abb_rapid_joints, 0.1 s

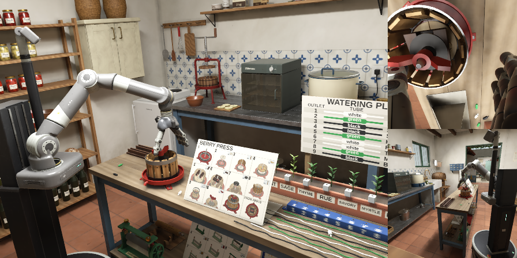R joints -63 44 -52 83 12 82 -69, 595 311 183, 1 1 -100, 61 79 1, 152, tips 0 -92 176, 30 90 178, 0 90 178, -30 91 178. Torso joints 718. Base. Camera 1148 -1281 799, -24 92 -30, 97 23 -8
MoveAbsJ [-62.9,44.1,-51.7,83.3,12.4,82.3,-69.2], vmax, fine, tool0;
g_MoveTo 152.3;
Set_thumb [0.0,-91.9,176.4];
Set_index [30.3,90.4,177.9];
Set_middle [0.0,90.4,178.1];
Set_ring [-30.3,90.6,178.0];
Set_torso [717.9];
Set_base [0.0,0.0,0.0];

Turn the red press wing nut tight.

MoveAbsJ [-64.8,43.4,-51.9,84.6,12.0,82.0,-67.7], vmax, fine, tool0;
Set_thumb [0.0,-93.4,175.6];
Set_index [30.3,90.4,177.8];
Set_middle [0.0,89.9,177.7];
Set_ring [-30.3,90.7,177.9];
